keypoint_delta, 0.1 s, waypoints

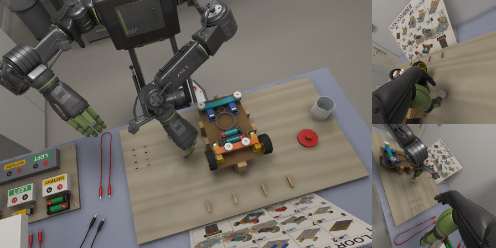R -363 642 370, 0 100 0, 76 0 -65, 96, tips 15 -12 123, 21 106 124, 4 106 125, -13 107 122, -28 104 102. L -97 800 318, 0 100 1, -71 -1 71, 19, tips 15 -23 124, 15 -70 125, 6 -44 75, -10 -40 66, -21 -39 60. Base. Camera 1712, -10 89 45, 99 11 0

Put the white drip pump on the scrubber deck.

R500500500t500500500i500500500m500500500l500500500 L499504499501500500501500499t500500500i500500500m499500499r500500501l500501500 B500500500
